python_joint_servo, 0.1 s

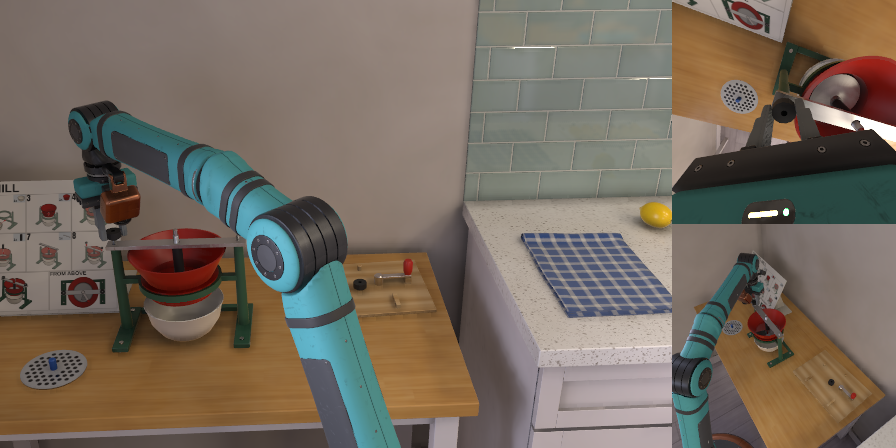R joints -33 18 71 0 91 -168, 711 427 241, 0 0 -100, 36 -93 0, 31. Camera -682 284 902, 88 -20 -44, -23 -97 0
arm.servo_j([-0.582, 0.314, 1.234, -0.002, 1.588, -2.927])
arm.gripper.move(0.031)

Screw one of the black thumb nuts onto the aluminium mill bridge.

arm.servo_j([-0.583, 0.313, 1.243, -0.002, 1.581, -2.926])
arm.gripper.move(0.021)
